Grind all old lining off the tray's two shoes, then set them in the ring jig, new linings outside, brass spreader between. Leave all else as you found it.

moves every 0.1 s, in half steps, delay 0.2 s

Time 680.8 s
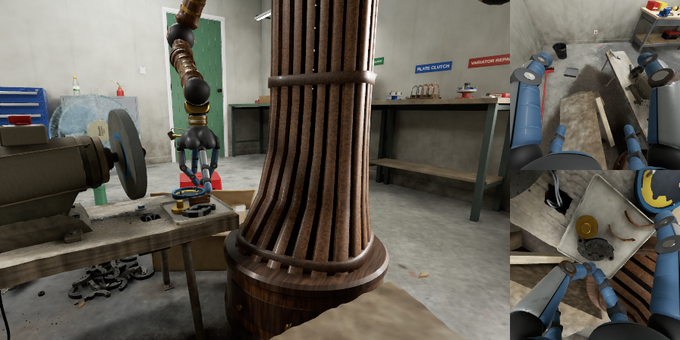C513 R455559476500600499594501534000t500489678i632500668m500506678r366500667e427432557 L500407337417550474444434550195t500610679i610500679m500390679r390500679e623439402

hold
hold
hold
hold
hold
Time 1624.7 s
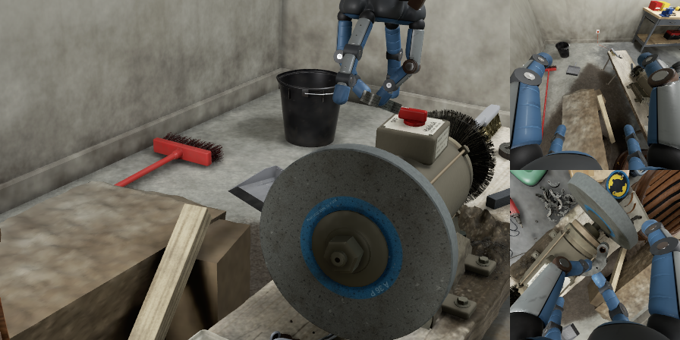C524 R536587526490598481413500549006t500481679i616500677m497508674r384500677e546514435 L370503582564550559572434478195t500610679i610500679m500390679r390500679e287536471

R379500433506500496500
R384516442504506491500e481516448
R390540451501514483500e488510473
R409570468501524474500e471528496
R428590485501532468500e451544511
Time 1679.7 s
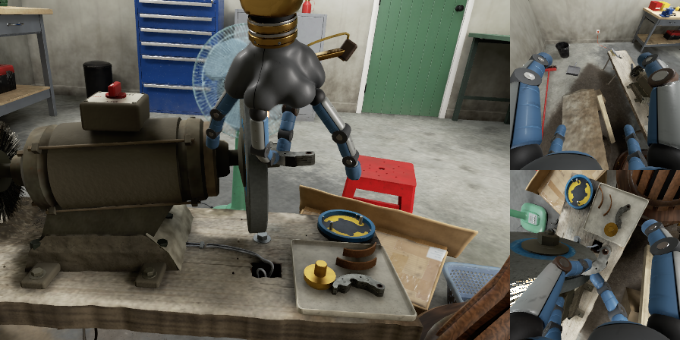C523 R512551387513595529460532414006t500480680i616500677m493506673r385500677e562467448 L521435240416550522480434572195t500610679i610500679m500390679r390500679e659467231

hold
hold
hold
hold
hold
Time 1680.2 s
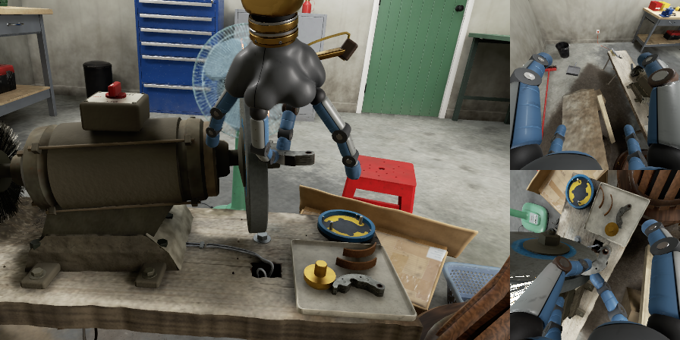C523 R512551388512595530460532414006t500480680i616500677m493506673r385500677e562467448 L521435240416550522480434572195t500610679i610500679m500390679r390500679e659467231

hold
hold
R496502498499498498500
Rt499522487m510484489
hold
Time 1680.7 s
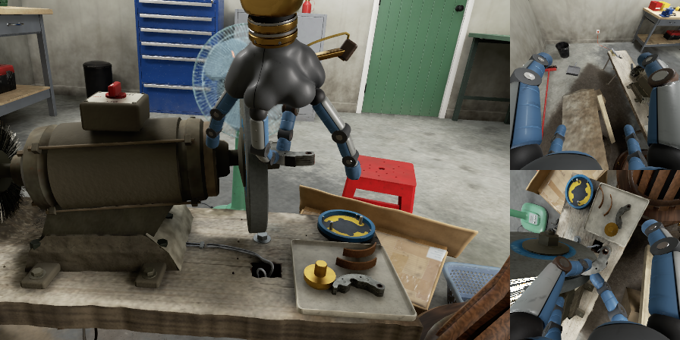C523 R512551387513595529461532414006t500480680i616500677m494506673r385500677e562467448 L521435240416550522480434572195t500610679i610500679m500390679r390500679e659467231

Rt499522487
Rt499522487
Rt499522487
Rt499522487
R495502496500498500500t499522487
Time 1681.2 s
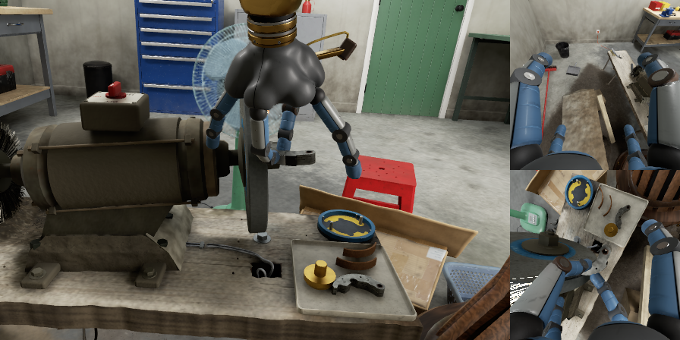C523 R512551388513595529461532414006t500480680i616500677m494506673r385500677e562467448 L521435240416550522480434572195t500610679i610500679m500390679r390500679e659467231

Rt499522486
hold
hold
hold
hold
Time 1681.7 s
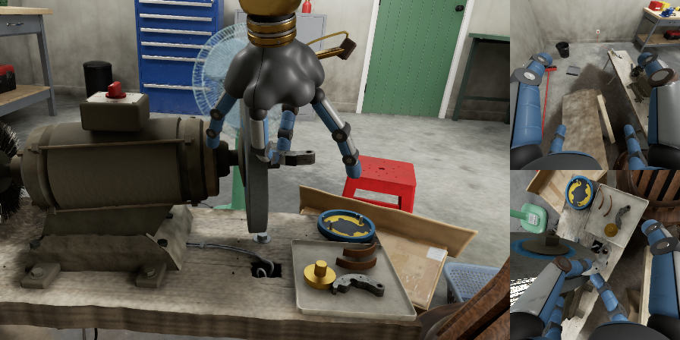C523 R512551388513595529461532414006t500480680i616500677m494506673r385500677e562467448 L521435240416550522480434572195t500610679i610500679m500390679r390500679e659467231

Rt499522487m510484489
Rt499522487
R502504496501498504500t499522487
R511504495499498510500t499522486
R514498488498498508500t499522486
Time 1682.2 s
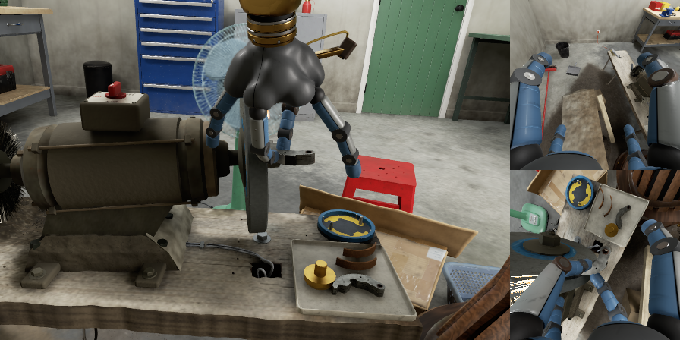C523 R513551387512595530461532414006t500481680i616500677m494507673r385500677e563467448 L521435240416550522480434572195t500610679i610500679m500390679r390500679e659467231

R512490478t499522486
R506492480t499522486
R502498489t499522487m507483488
hold
R499502498
